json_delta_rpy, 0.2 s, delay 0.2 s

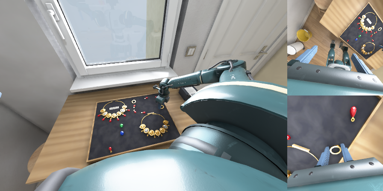R 376 -459 832, 1 -1 -100, 21 -98 1, 36. L 389 150 1276, 0 0 -100, 0 -100 0, 110. Base. Head -39 44. Camera 93 -52 1403, 56 -46 -69, -63 -77 0

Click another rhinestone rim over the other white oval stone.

{"right": {"position": {"x": -13.1, "y": 9.5, "z": 11.5}, "rotation": {"roll": 0.2, "pitch": 0.3, "yaw": -7.8}, "grip": 0.27}}
